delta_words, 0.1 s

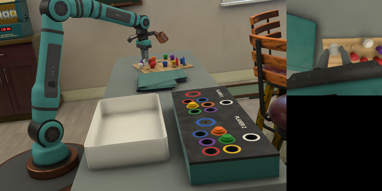R -35 401 1885, 0 100 0, -49 0 87, 33. Base. Camera 1238, -4 32 95, 99 12 0

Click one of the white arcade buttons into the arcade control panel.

R right 16 up 29 near 64 tipaway 0 close 33 B500500500
